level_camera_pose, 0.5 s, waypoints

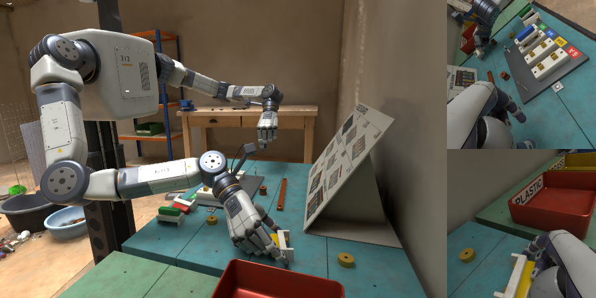R 102 320 436, 71 70 -8, -12 0 -99, 53, tips 15 0 124, 15 93 125, 6 44 74, -10 40 66, -22 39 60. L 149 241 942, 0 100 0, 36 0 93, 13, tips 15 -27 125, 15 -67 125, 6 -43 74, -10 -40 66, -21 -39 60. Base. Camera 1138, -1 25 97, 100 5 0
R526580359571570492488500401053t500500500i500500500m500500500r500500500l500500500 L537560486500600500536500593013t500500500i500500500m500500500r500500500l500500500 B500500500

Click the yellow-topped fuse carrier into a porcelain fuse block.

R526580359570571492489500401044t500506500i500493500 Lm500500499r500500499
